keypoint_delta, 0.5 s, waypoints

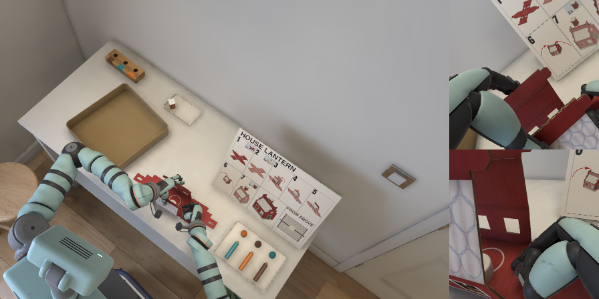R -47 1539 462, -62 66 42, 56 0 83, 0, tips 18 37 68, 15 39 104, 5 36 63. L -85 1426 482, 23 97 0, -59 14 -79, 81, tips 13 10 103, 18 -89 104, 3 -90 105. Base. Camera 1549, 6 91 42, 100 -7 0

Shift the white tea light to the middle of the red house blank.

R500506502501501499501501499t500500500i497515504m500500500 L500478501500500500500501500t500500500i500500500m500500500 B500500500
